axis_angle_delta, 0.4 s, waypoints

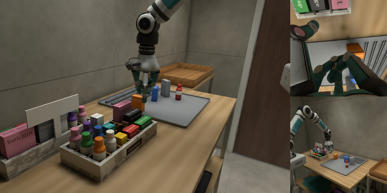R 630 3 114, 2 -1 -100, 36 -93 2, 73, tips 0 -76 147, -21 7 91, 16 23 147, -17 23 146, 14 4 118. Base. Camera 377 707 354, 32 -89 -32, -94 -35 5

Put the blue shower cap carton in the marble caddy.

position: 1.3 -10.0 0.1; rotation: -0.01 0.02 1.00 38.2; gripper: 7.2; thumb: 0.0 0.0 0.0; index: 0.0 -0.1 0.2; middle: 0.0 0.1 0.0; ring: 0.0 0.0 0.0; little: 0.3 0.1 -0.4
base: 0.0 0.0 0.0
